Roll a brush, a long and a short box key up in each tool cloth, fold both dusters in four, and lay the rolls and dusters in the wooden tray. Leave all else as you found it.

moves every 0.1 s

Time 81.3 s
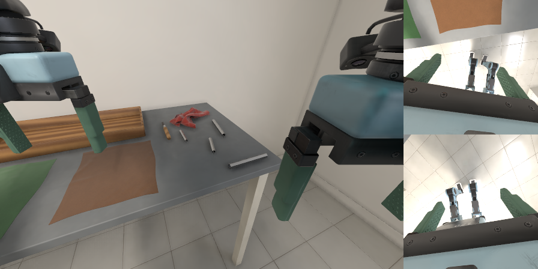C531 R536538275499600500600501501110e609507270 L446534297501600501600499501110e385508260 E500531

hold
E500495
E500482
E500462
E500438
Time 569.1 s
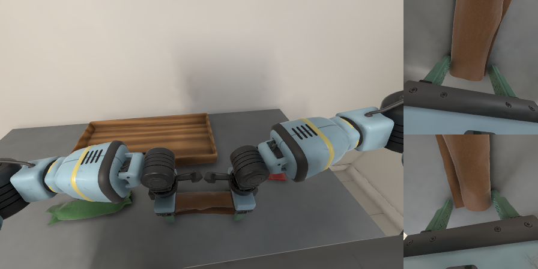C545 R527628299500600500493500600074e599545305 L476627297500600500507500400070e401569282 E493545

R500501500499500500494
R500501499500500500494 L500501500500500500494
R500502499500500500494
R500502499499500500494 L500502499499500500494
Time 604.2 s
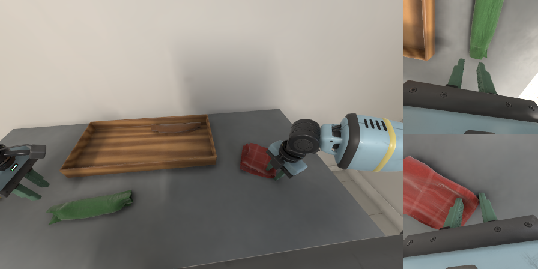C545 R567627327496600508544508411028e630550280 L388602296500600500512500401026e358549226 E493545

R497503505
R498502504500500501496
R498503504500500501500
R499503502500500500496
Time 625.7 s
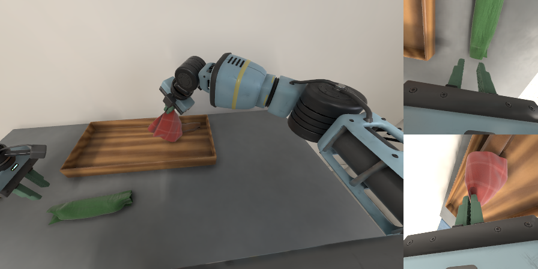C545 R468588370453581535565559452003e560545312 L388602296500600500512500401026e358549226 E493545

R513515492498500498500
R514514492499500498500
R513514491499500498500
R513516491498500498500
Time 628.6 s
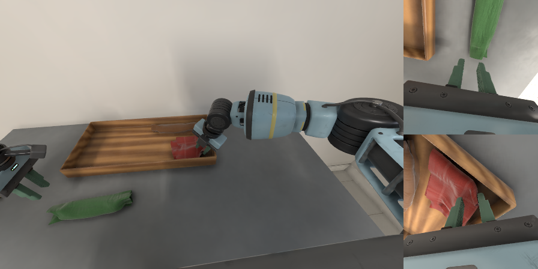C545 R500620349475595518576531444028e584552309 L388602296500600500512500401026e358549226 E493545

hold
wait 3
R502495498
R504489497501499501500
R505482496501498501500
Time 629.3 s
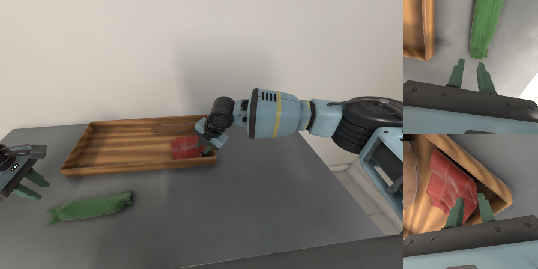C545 R501617348474595519577532445028e585551309 L388602296500600500512500401026e358549226 E493545

R505478496501497500500
R502475498499494497500e499483501
R498476500496491495500
R494478503496489494500
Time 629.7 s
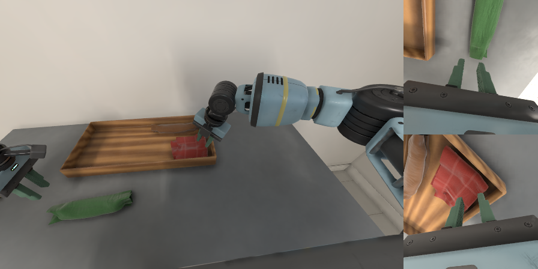C545 R502606348477596514584527452028e586545309 L388602296500600500512500401026e358549226 E493545

R492481505497487494500
R490484507498486495500
R488487508499485495500
R488489509499485495500
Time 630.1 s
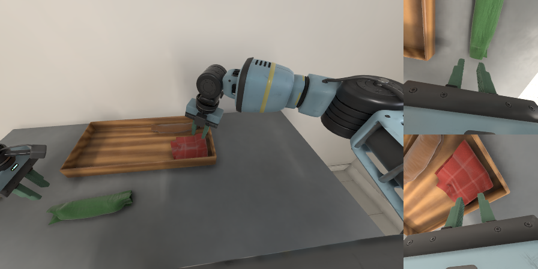C545 R497599351483598506594518471028e576542311 L388602296500600500512500401026e358549226 E493545

R488489510499486496500
R490491509499488497500
R493494506499492497500
R497497503500496499500
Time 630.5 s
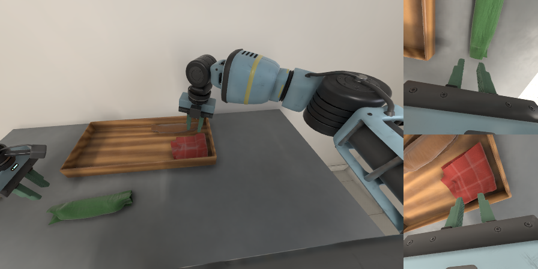C545 R493596354487599502598513486028e566540312 L388602296500600500512500401026e358549226 E493545

hold
R500500500500500500500
hold
hold
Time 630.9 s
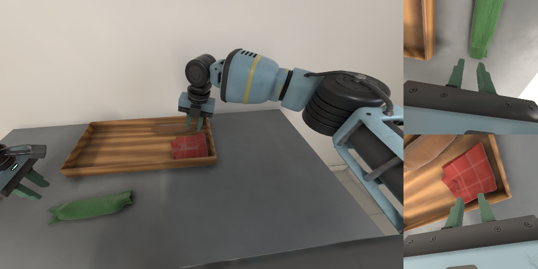C545 R493596354486599502598514486028e566540312 L388602296500600500512500401026e358549226 E493545

R502500496500496500540
R505500492500491499540
R507500488501487499540e511496499
R508500484501484499537e513495499
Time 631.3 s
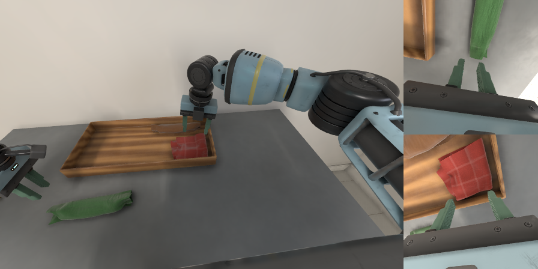C545 R495596350487599501599513502072e568540312 L388602296500600500512500401026e358549226 E493545

R509500482500482499500
R510501482500482498500
R510500483500482498500
R510500483500481498500
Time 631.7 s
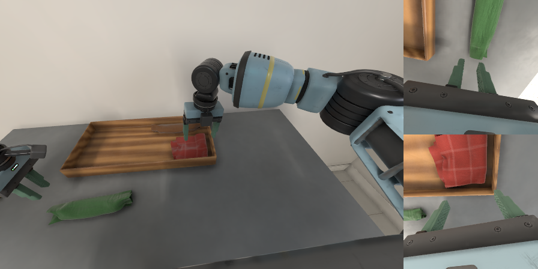C545 R499596342490599498595510529088e574539311 L388602296500600500512500401026e358549226 E493545

R509500483500481499500
R509500483501482499500
R510500483501482498500
R509500482500482498500e510496498
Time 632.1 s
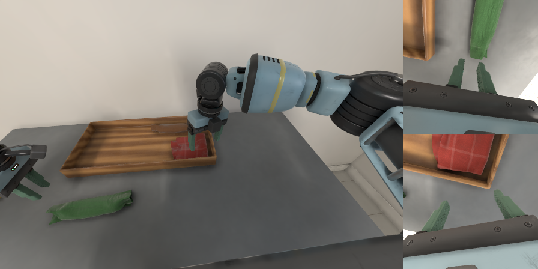C545 R504596335493600497583508555088e579540310 L388602296500600500512500401026e358549226 E493545

R509501482500482499500
R510502482500482499500
R510503482501482499500
R510504481501482499500
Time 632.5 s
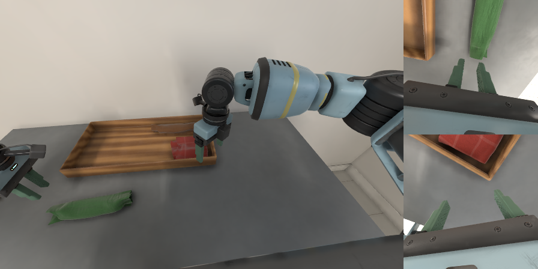C545 R508597327496600496565506576088e584539309 L388602296500600500512500401026e358549226 E493545

R510505480501482499500
R510505480501482499500
R510505480501482500500e512499496
R510505480501482500500
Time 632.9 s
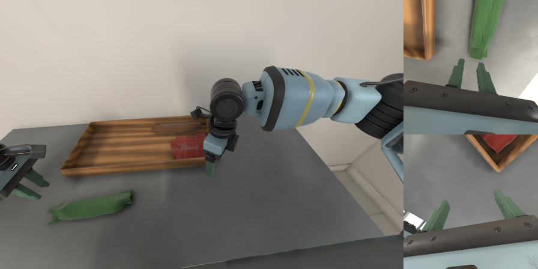C545 R512599318497600497542504591088e590540308 L388602296500600500512500401026e358549226 E493545

R510505480501482499500
R510506480501482499500
R509505481501482500500
R509504481501482500500
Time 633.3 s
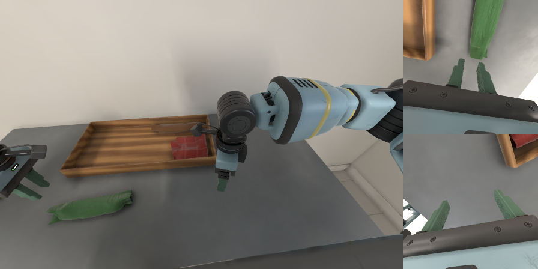C545 R517601309498600498515502599088e594541306 L388602296500600500512500401026e358549226 E493545

R510504480502482499500
R510505481501482499500
R507504485501485499500
R505503489501490500500
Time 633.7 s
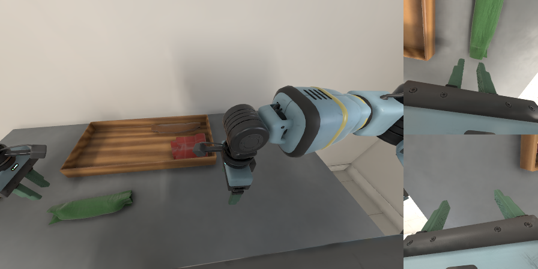C545 R520603302500600500490500600088e597542305 L388602296500600500512500401026e358549226 E493545

R503502494500495500500
hold
R500500500
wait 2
L501500500
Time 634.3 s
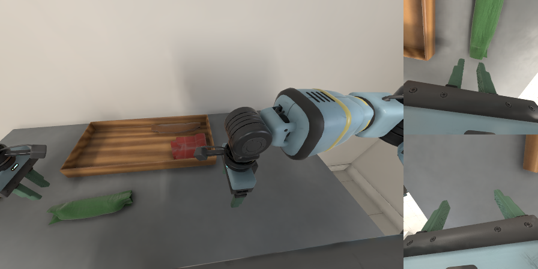C545 R521603301500600500488500599088e598542305 L388602296500600500512500401026e358549226 E493545

L502500500 B500501500
L502500500 B500502500
L502500500 B500503500
L503500500 B501504500
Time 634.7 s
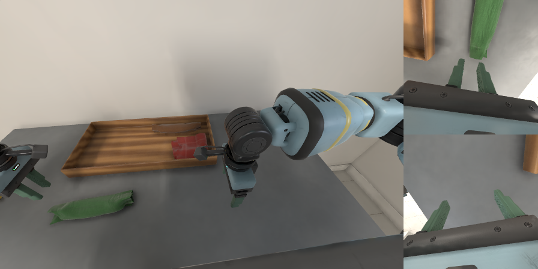C545 R521603301500600500488500599088e598542305 L389602296500600500512500401026e358549226 E493545

L505500500 B501504500
L506500500 B501505500
L506500499 B501506500
L506500499 B501507500
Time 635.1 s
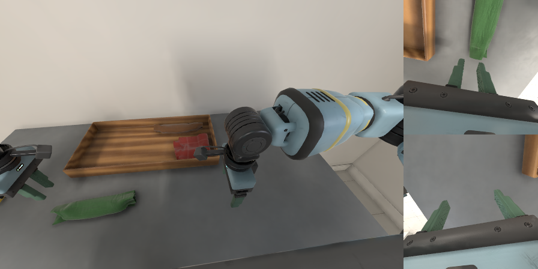C545 R521603301500600500488500599088e598542305 L392602296500600500512500401026e358549227 E493545

L507500500 B501507500
L508500500 B501508500
L509500500 B501509500
L509500500 B501510499
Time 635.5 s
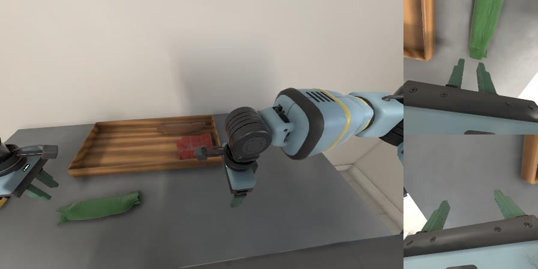C545 R521603301500600500488500599088e598542305 L395602296500600500512500401026e359550229 E493545

L509500500 B501510499
L511500500 B502510500
L512500500 B502511500
L512500500 B502512500
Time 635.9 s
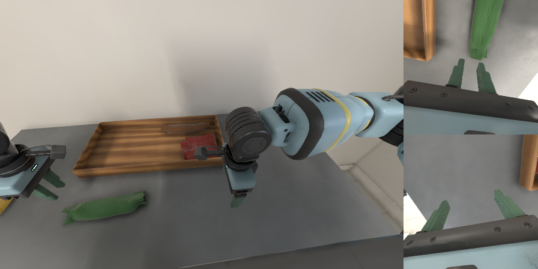C545 R521603301500600500488500599088e598542305 L400602296500600500512500401026e359550231 E493545

L512500499 B502513500
L512500499 B502513500
L513500499 B501514500
L515500500 B501514500
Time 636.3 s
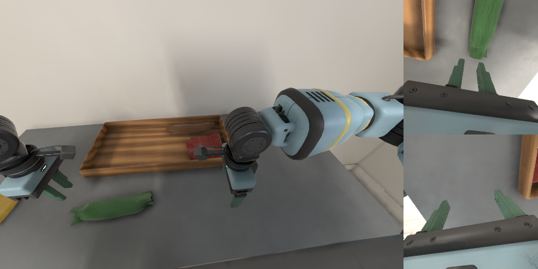C545 R521603301500600500488500599088e599542305 L406602296500600500512500401026e360551234 E493545

L515500499 B502514499
L515500499 B503515499
L515500500 B502515500
L515500500 B502515500
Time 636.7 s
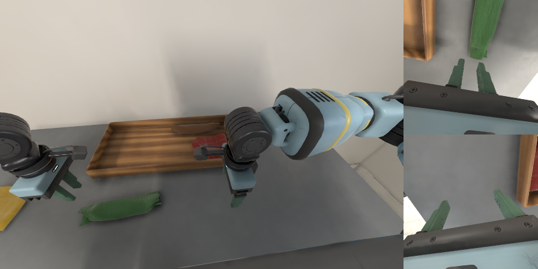C545 R521603301500600500488500599088e599542305 L413602296500600500512500401026e362552238 E493545

L516500499 B502516500
L517500499 B502517500
L516501500 B502517500
L516500500 B503517499
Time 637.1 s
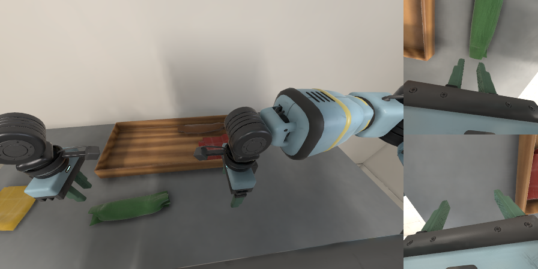C545 R521603301500600500488500599088e599542305 L420602296500600500512500401026e364554243 E493545

L517500499e505499512 B503516499
L517500500 B502516500
L517500500 B502517500
L516500499 B503517500
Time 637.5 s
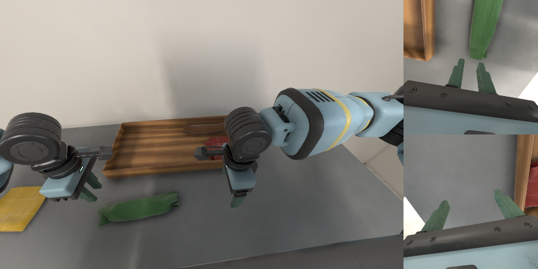C545 R521603301500600500488500599088e599542305 L427602296500600500512500401026e367554249 E493545

L516500499 B503517500
L517500500 B502517500
L518500500 B502517499
L518500499 B502517499
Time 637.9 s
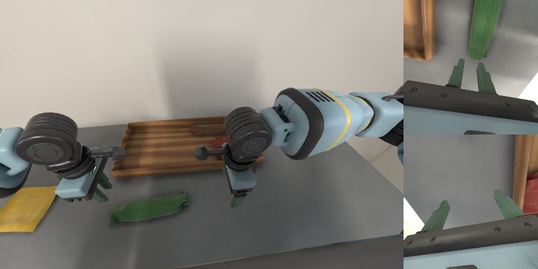C545 R521603301500600500488500599088e599542305 L435602295500600500512500401026e370555255 E493545

L516500499 B502517500
L516500500 B503517500
L516500500 B503517500
L516500500 B502516500
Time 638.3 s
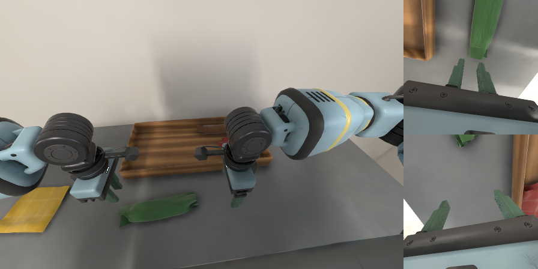C545 R521603301500600500488500599088e599542305 L442602295500600500512500401026e374556261 E493545

L516500499 B502516500
L516499499 B502515499
L515500500e509498512 B502515499
Re500496500 L515500500500499500500 B502515500
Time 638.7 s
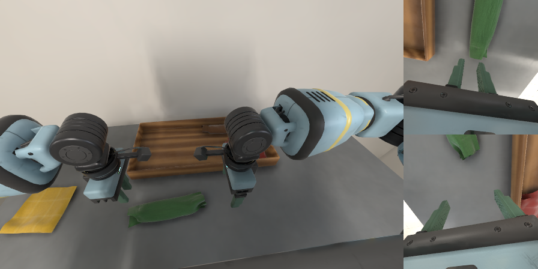C545 R521603301500600500488500599088e599542305 L449602295500600500512500401026e378556266 E493545

L514500499 B502515500
L513500499 B502514500
L513500500 B502513500
L514499500 B502513500
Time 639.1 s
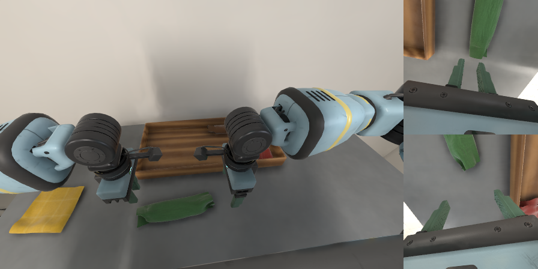C545 R521603301500600500488500599088e599541305 L455602295500600500513500401026e383557271 E493545

L513500500 B502512500
L511500500 B502512500
L511500500 B501511500
L511500499 B501511499
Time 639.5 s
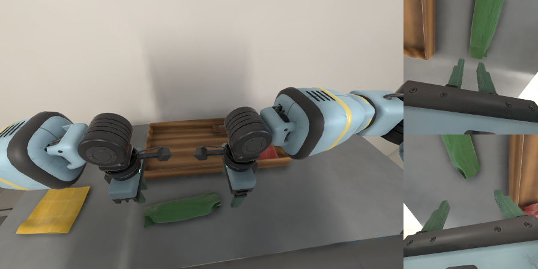C545 R521603301500600500488500599088e598541305 L460602295500600500513500401026e387557275 E493545

L511500499 B501510499
L509500500 B502509500
L508500500 B502508500
L508500500 B501508500
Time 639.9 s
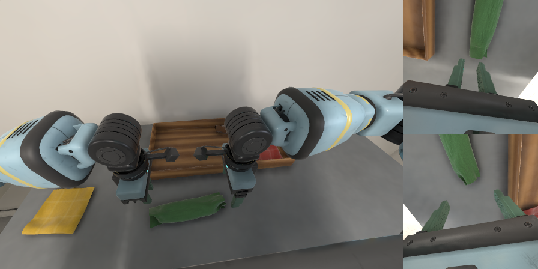C545 R521603301500600500488500599088e598541305 L464602295500600500513500401026e390558277 E493545

L507500500 B501507500
L506500499 B501506500
L506500500 B501506500
L505500500 B500505500
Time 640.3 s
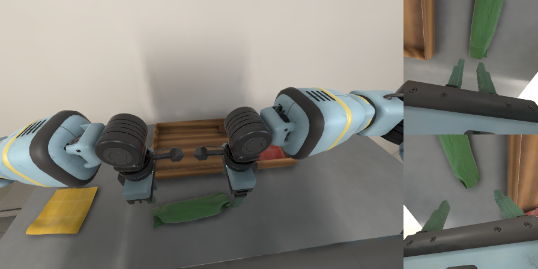C545 R521603301500600500488500599088e598541305 L467602295500600500513500401026e393558279 E493545

L504500500 B500504500
L504500499 B500503500
L503500500 B501503500
hold
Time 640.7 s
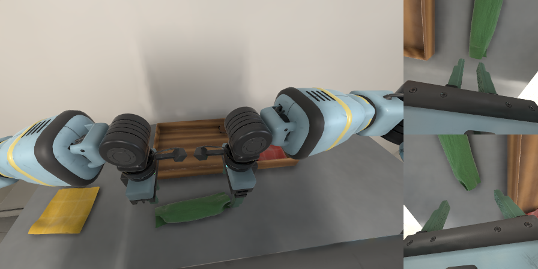C545 R521603301500600500488500599088e598541305 L468602295500600500513500401026e394558280 E493545

hold
L501500500
hold
hold
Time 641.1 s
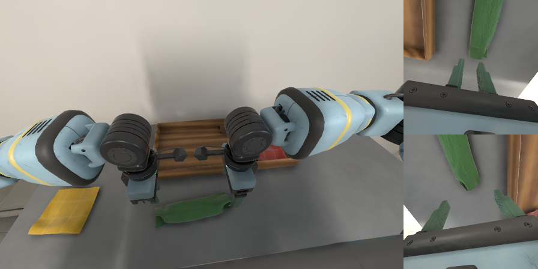C545 R521603301500600500488500599088e598541305 L468602295500600500513500401026e394558280 E493545

hold
R499503500500499500496 L500503499500499500540
R499507500500498500500 L501507496500498500540
R499511500500497500496 L501511494500497500540
